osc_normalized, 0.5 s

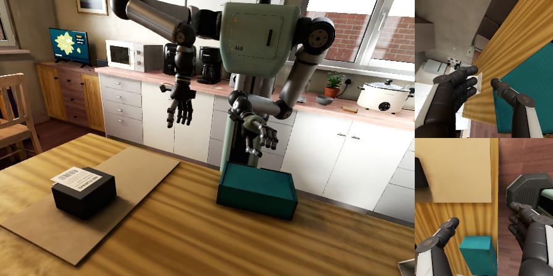R 392 -195 999, 20 0 -98, -98 -1 -20, 93, tips 0 -57 145, 23 55 147, 0 54 146, -23 55 147. L 461 146 1011, 82 51 -25, -1 -43 -90, 24, tips 0 22 144, 23 -20 147, 0 -20 146, -23 -20 146. Base. Camera 1093 171 1313, -86 -29 -43, -36 93 9

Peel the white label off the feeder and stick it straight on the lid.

[-0.001, -0.003, 0.000, 0.000, 0.000, 0.000, -0.48, 0.000, 0.000, 0.000, 0.000, 0.000, 0.000, 0.000, 0.000, 0.000, 0.000, 0.000, 0.000, 0.000, -0.002, 0.000, 0.000, 0.000, 0.000, 0.61, 0.000, 0.000, 0.000, 0.000, 0.000, 0.000, 0.000, 0.000, 0.000, 0.000, 0.000, 0.000, 0.000, -0.858, 0.001]
